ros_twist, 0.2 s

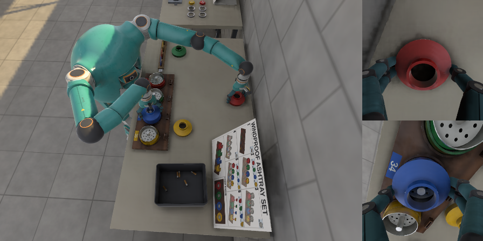R 350 -102 62, 2 1 -100, 51 86 2, 95, tips 0 -59 145, 12 54 146, -12 53 146. L 702 276 19, 6 -3 -100, -51 -86 -1, 95, tips 0 58 146, 12 -54 147, -12 -54 147. Base. Camera 798 -471 992, -26 39 -88, 84 54 -1

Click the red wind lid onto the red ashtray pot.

right_twist: {linear: {x: -0.002, y: -0.001, z: -0.019}, angular: {x: 0.00, y: 0.00, z: 0.00}}
right_gripper: {position: 0.080}
right_thumb: {thumb_x: 0.000, thumb_y: -0.021, thumb_z: 0.005}
right_index: {index_x: 0.000, index_y: 0.019, index_z: 0.006}
right_middle: {middle_x: 0.000, middle_y: 0.013, middle_z: 0.001}
left_twist: {linear: {x: -0.035, y: -0.035, z: 0.084}, angular: {x: 0.01, y: -0.01, z: -0.02}}
left_gripper: {position: 0.080}
left_thumb: {thumb_x: 0.000, thumb_y: 0.000, thumb_z: 0.000}
left_index: {index_x: 0.000, index_y: 0.000, index_z: 0.000}
left_middle: {middle_x: 0.000, middle_y: 0.000, middle_z: 0.000}
cmd_vel: {linear: {x: 0.000, y: 0.000}, angular: {z: 0.00}}
